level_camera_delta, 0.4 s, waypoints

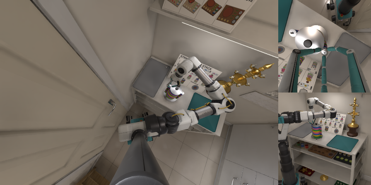R 299 824 362, 0 100 0, -85 0 53, 27, tips 0 -20 198, 18 8 198, -19 8 199. Base. Camera 1023, -1 94 33, 100 1 0

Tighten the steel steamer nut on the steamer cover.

R499500500500466500504t500498500i501503501m500503501 B500500500
